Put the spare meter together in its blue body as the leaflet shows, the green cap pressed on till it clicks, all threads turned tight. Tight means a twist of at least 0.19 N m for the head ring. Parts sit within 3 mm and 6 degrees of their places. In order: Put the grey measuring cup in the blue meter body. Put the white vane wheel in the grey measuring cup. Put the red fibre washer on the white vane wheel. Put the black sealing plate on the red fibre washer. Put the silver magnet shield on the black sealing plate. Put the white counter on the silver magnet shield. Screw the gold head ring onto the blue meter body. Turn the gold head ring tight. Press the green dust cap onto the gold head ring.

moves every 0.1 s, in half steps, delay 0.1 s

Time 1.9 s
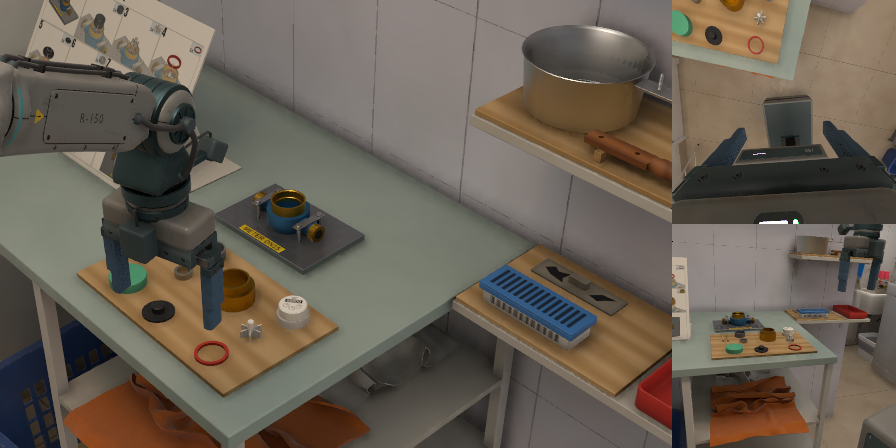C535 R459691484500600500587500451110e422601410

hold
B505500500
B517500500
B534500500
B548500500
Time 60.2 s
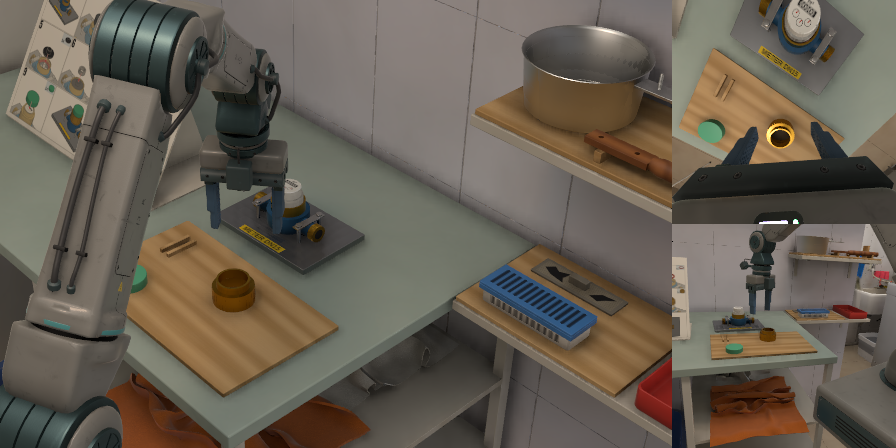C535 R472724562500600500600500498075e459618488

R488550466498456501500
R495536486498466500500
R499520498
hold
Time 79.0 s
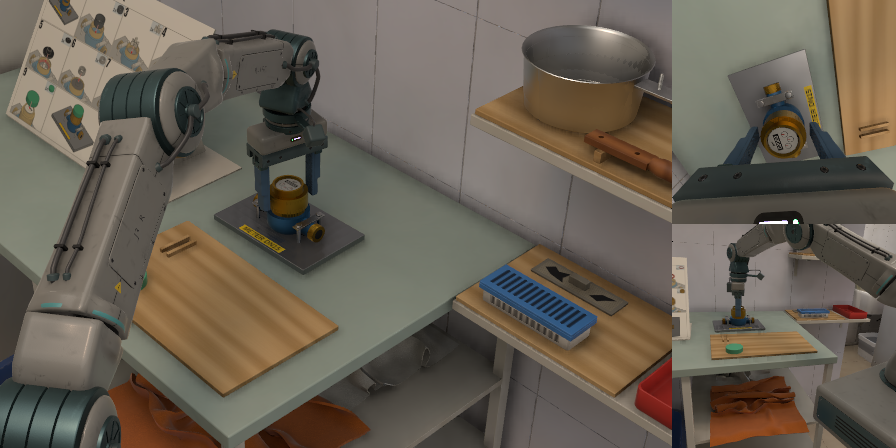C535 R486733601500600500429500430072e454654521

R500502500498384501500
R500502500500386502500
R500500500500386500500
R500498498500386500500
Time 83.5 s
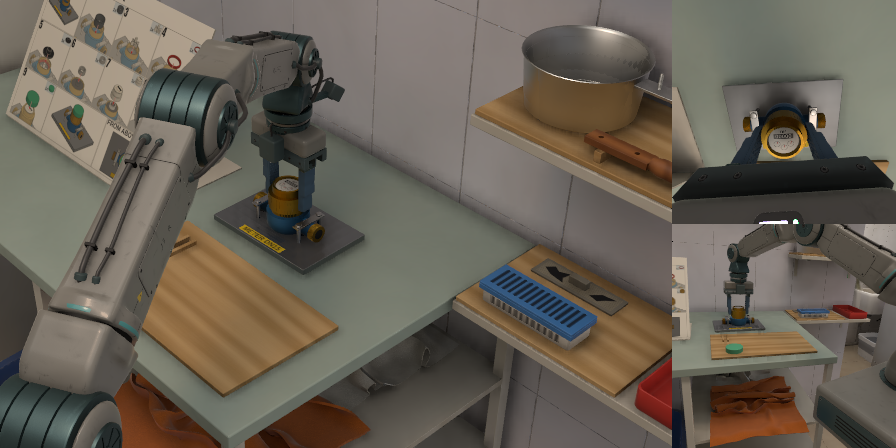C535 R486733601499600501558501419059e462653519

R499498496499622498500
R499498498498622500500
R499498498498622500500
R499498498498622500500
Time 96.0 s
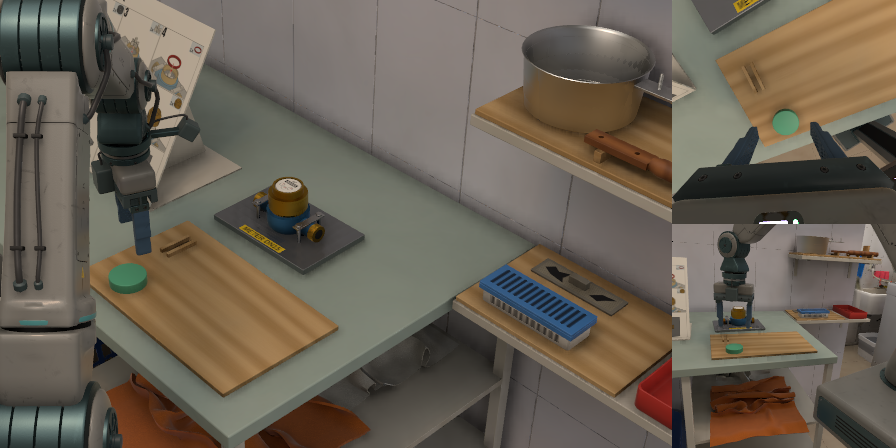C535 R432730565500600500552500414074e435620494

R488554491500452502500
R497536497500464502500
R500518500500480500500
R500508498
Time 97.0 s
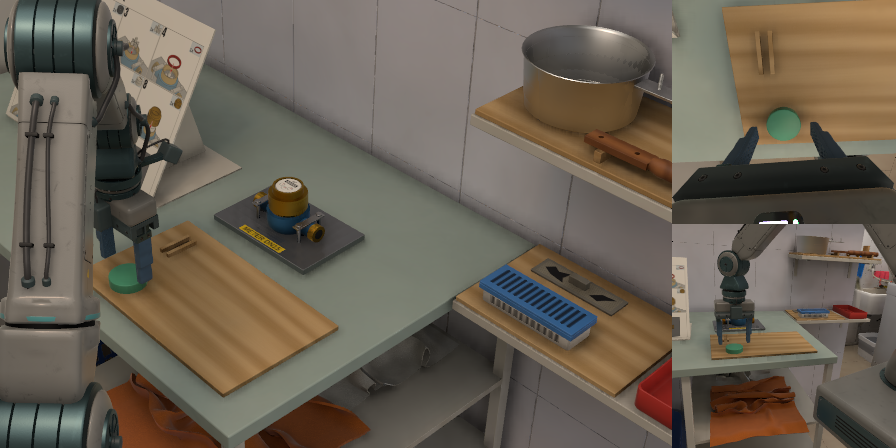C535 R431738564500600500572500430074e437622498

R500520500
R500526500
R500522500
R500516500
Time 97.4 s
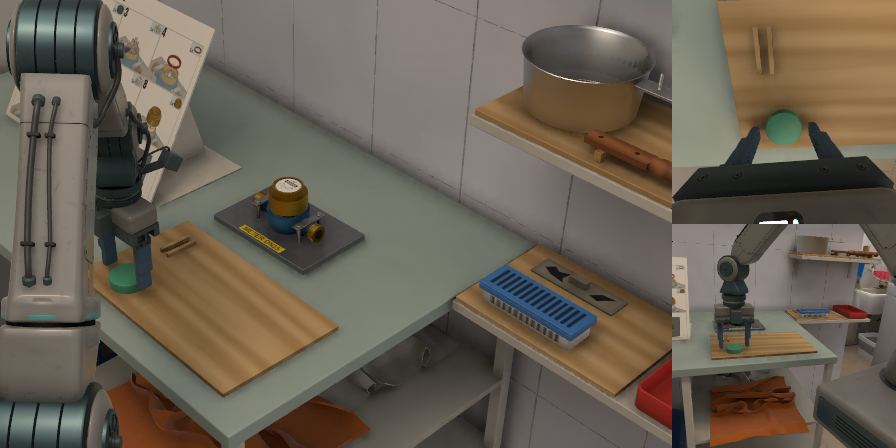C535 R431743564500600500572500431069e437624500

R500508500
hold
R500500500
R500500500
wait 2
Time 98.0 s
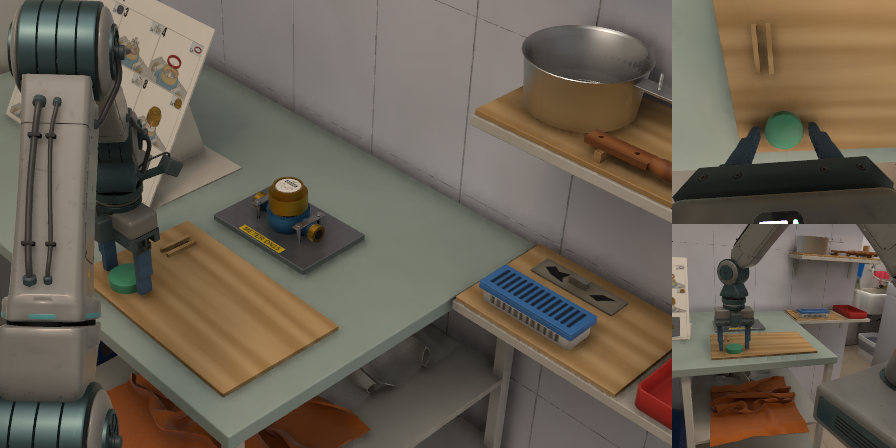C535 R431744564500600500572500431069e437625501

R500500500500500500473
hold
hold
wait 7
R500490500
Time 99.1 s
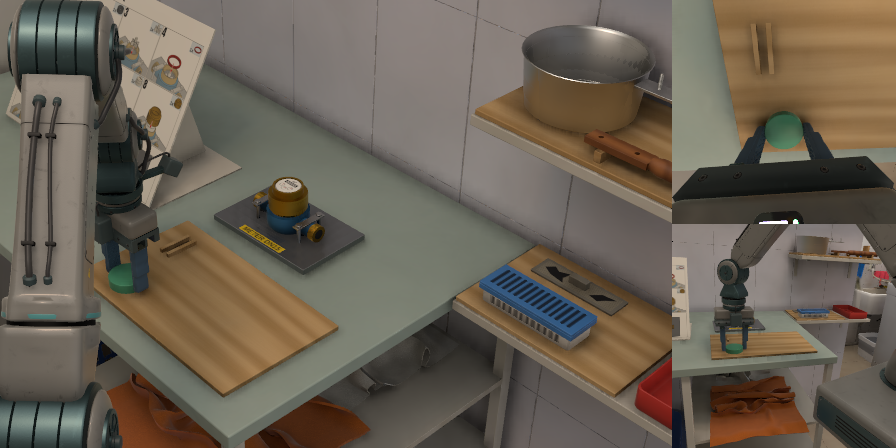C535 R431744564500600500572500431053e437625501

R500478500
R502458500
R504442501
R512424509
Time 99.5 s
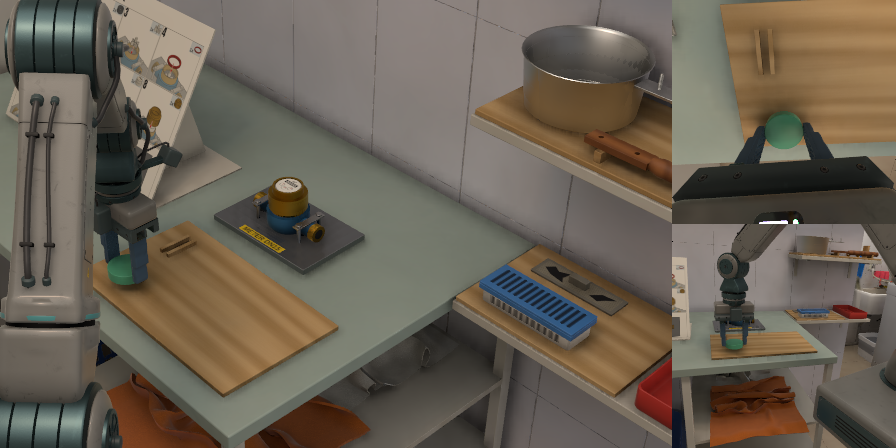C535 R431737564500600500572500430053e437622497

R523416516
R544422530
R564438541
R581464554
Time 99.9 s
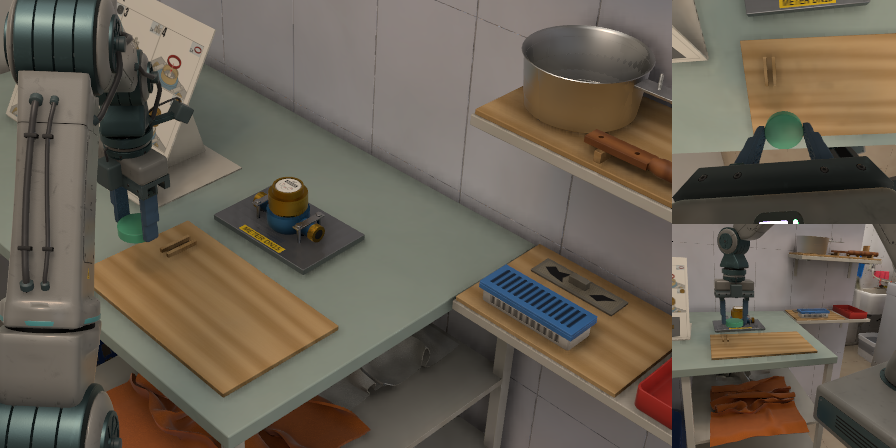C535 R439721569500600500572500431053e440619493

R588486558
R590498560
R592500561500500500500
R592500561
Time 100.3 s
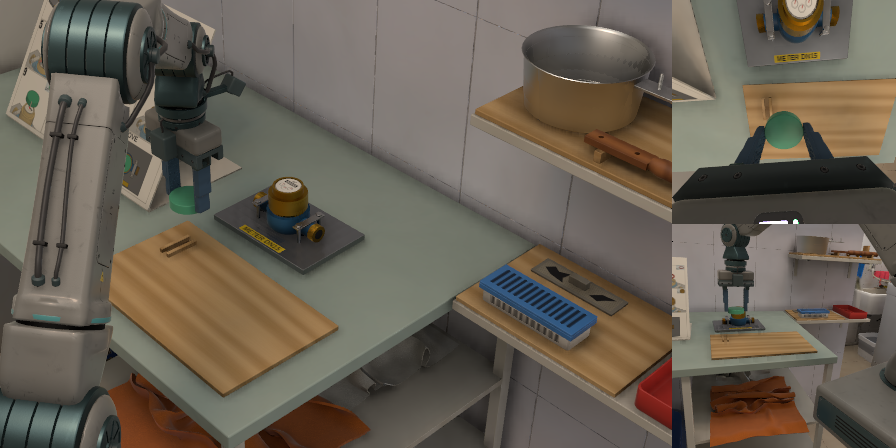C535 R456719581500600500572500431053e448626501

R592502561
R590504560
R588506558500500500500
R581508554
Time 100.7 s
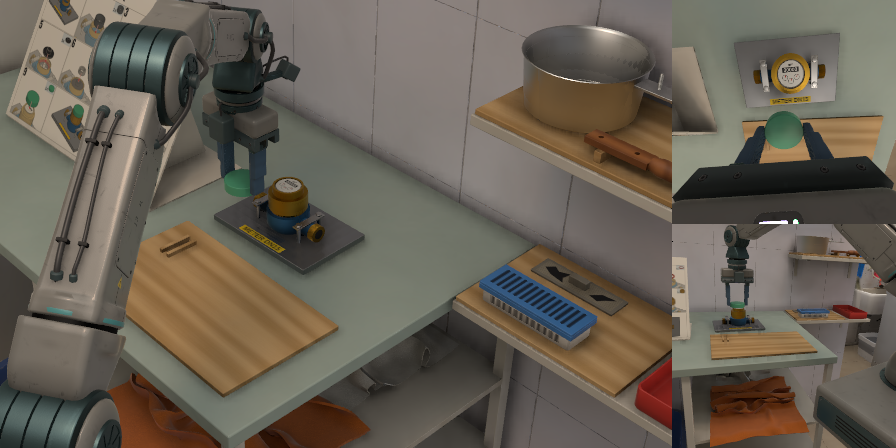C535 R475720593500600499572500431053e456638511

R570510547
R551514534
R532516521
R514512510
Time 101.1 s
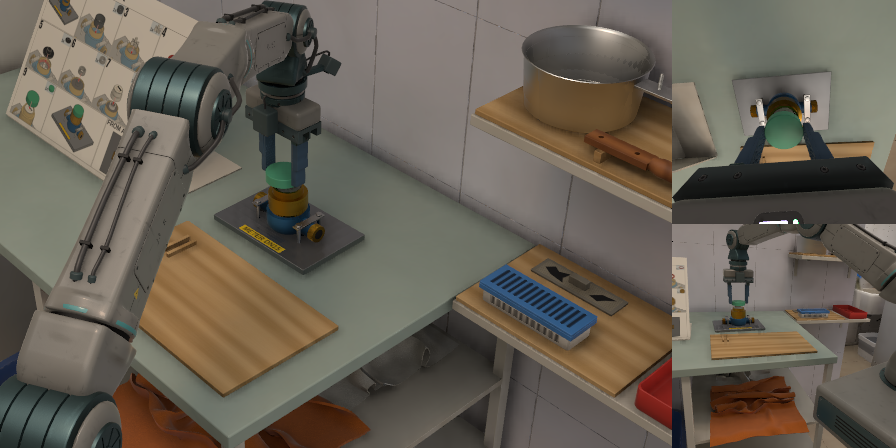C535 R486722600499600499572500431053e462650517

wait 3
R500500500
hold
hold
R500502500
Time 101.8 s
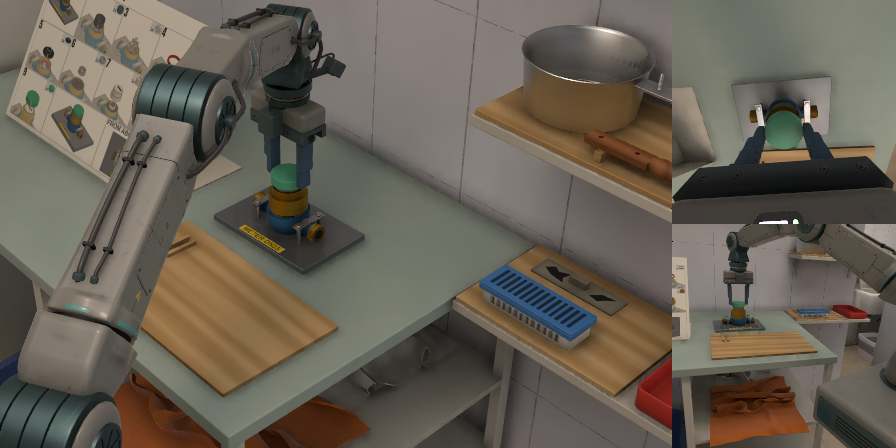C535 R486723601500600500572500431053e463651518

R500504500
R500508500
R500510500
R500512500
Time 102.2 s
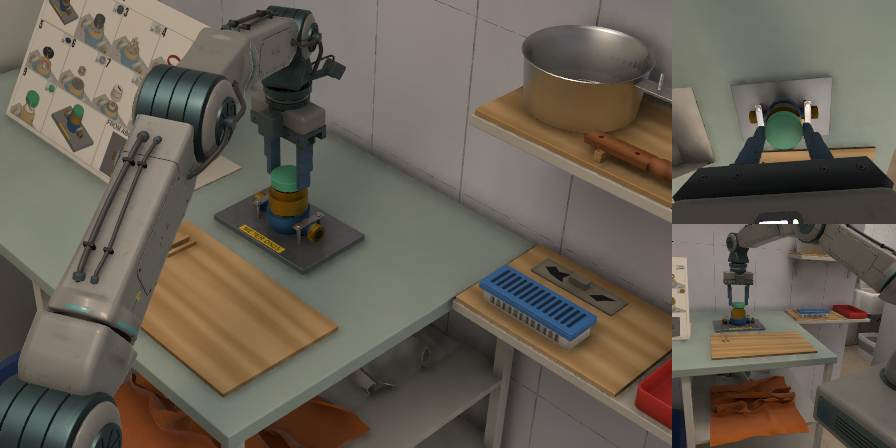C535 R486724601500600500572500431053e463652518

R500512500
R500512500
R500516500
R500514500
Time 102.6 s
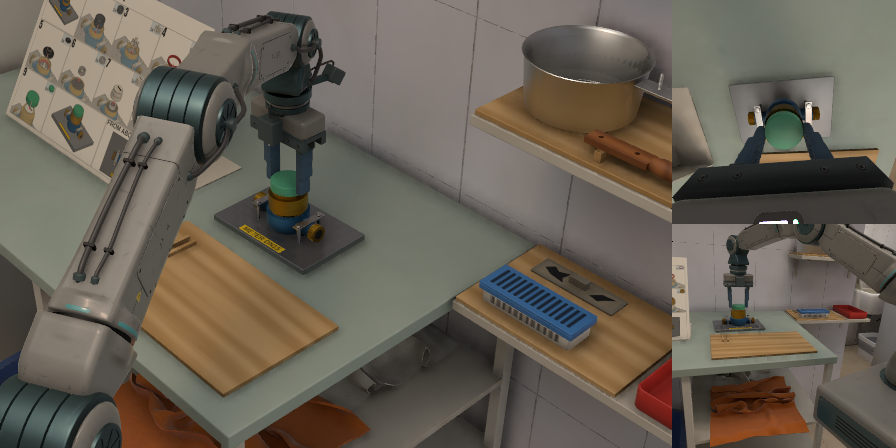C535 R486727601499600499572500431053e463653518

R500508500
R500510500
R500514500500500500500
R500516500
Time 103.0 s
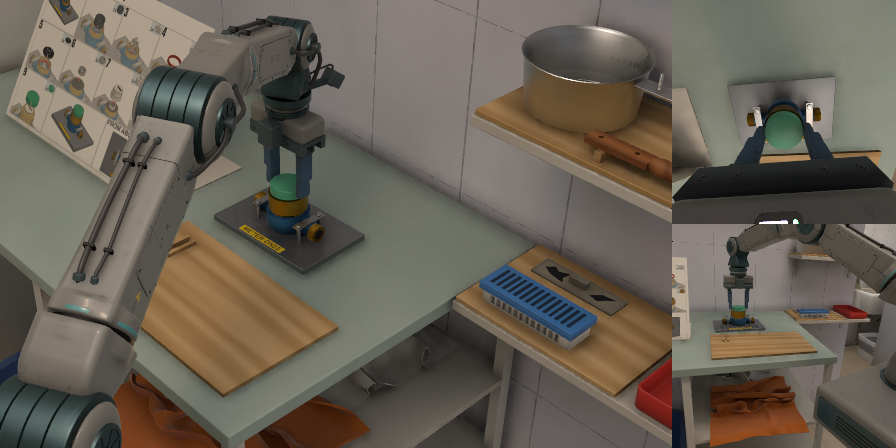C535 R486727601500600500572500430053e463652518

R500520500
R502522500
hold
R502524500
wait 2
R502518500
R502512500
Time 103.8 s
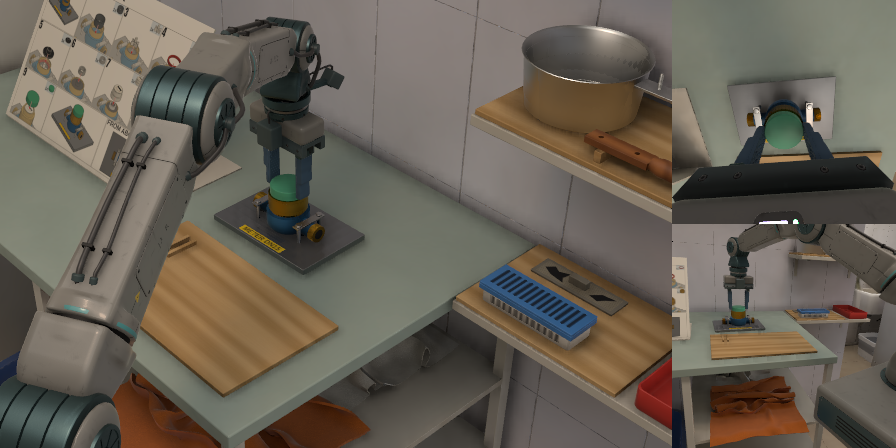C535 R486728601500600500572500430053e463652518

R502506500
R502502500
R502498500
hold
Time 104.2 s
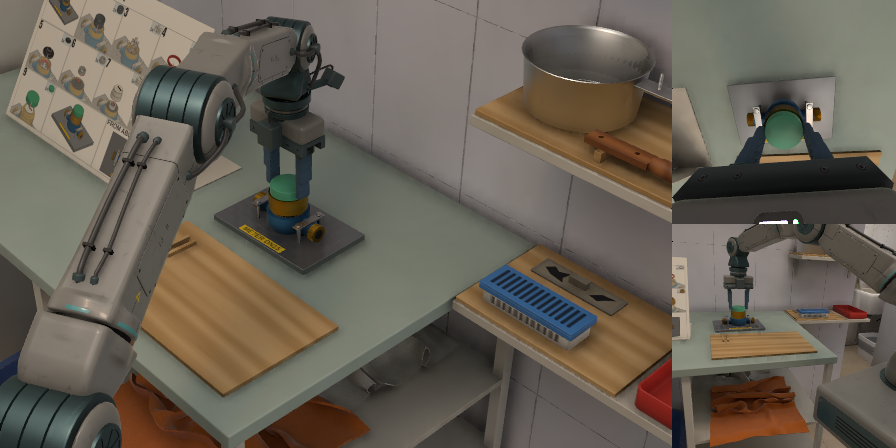C535 R486728601500600500572500430053e463652518

R502496500
hold
hold
R500500500
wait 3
R500500500500500500515
hold
hold
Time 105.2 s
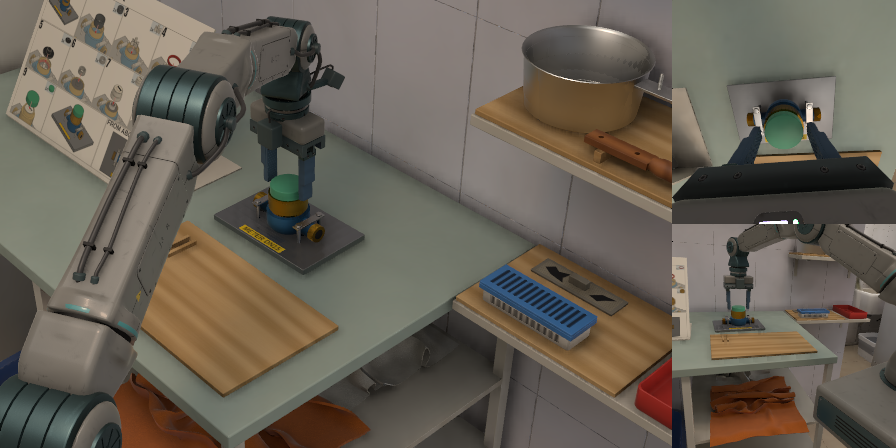C535 R486728601500600500572500430068e463652518

hold
R500496500
R502486500
R502472500
R502456500
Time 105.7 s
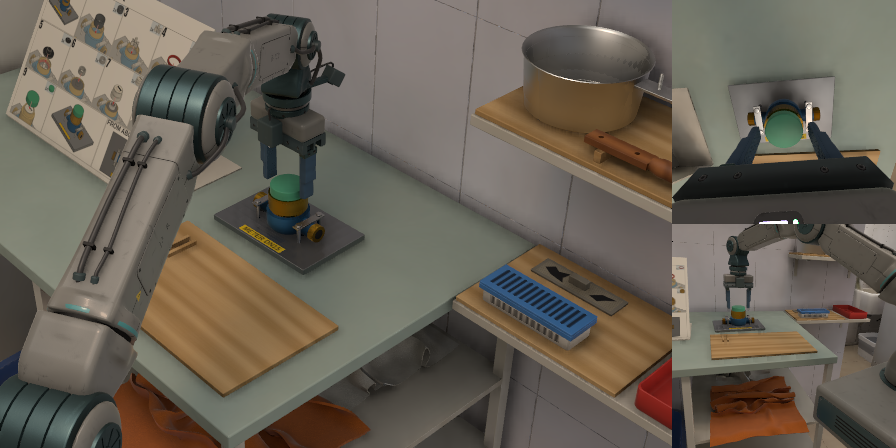C535 R486725601500600500572500430068e463651518

R500442500
R500426500
R500420500
R500426500
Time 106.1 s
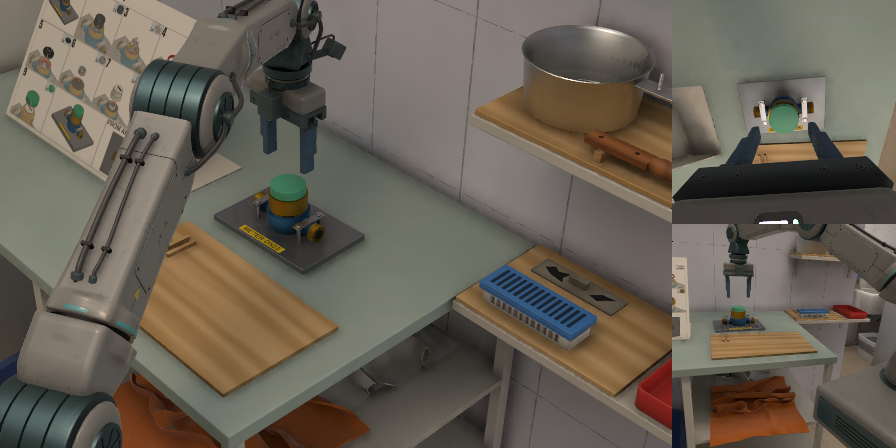C535 R486711601500600500572500430068e462649516

R500442500
R500462500
R500478500
R500490500
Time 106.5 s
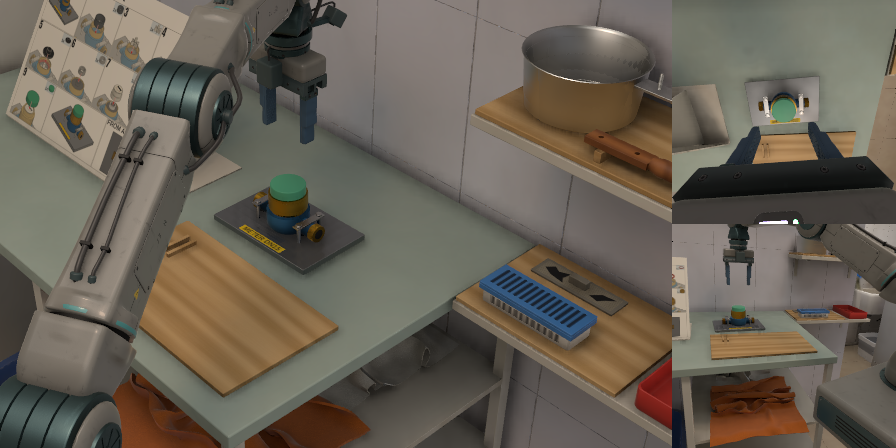C535 R486703601500600500572500431068e462649517

hold
hold
hold
hold
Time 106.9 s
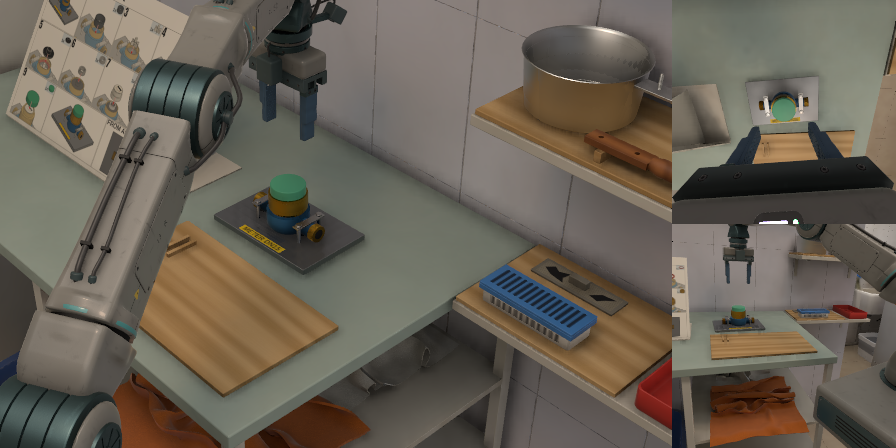C535 R486702601500600500572500431068e462649517

hold
hold
hold
hold
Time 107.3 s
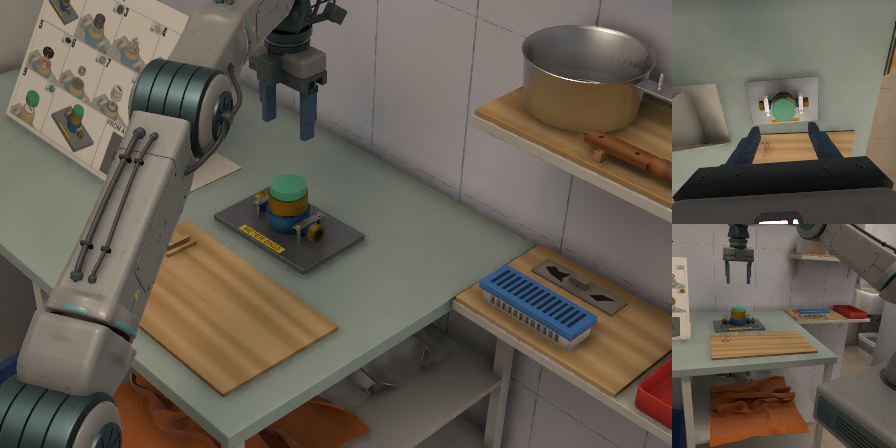C535 R486702601500600500572500431068e462649517

hold
hold
hold
hold
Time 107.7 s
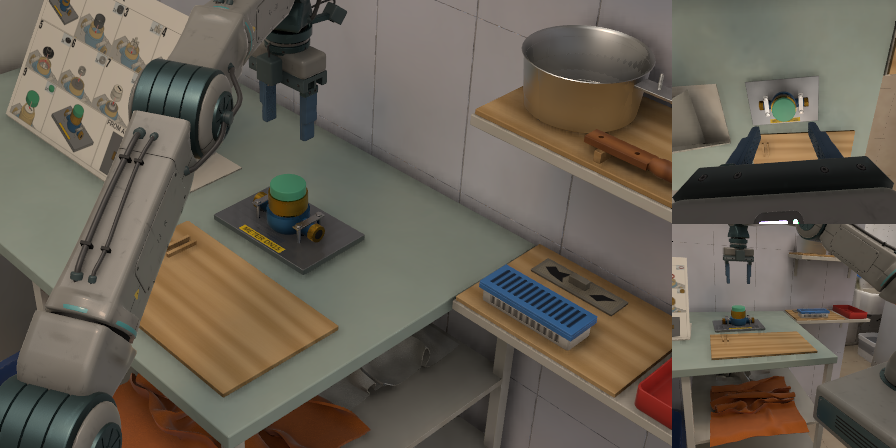C535 R486702601500600500572500431068e462649517

done
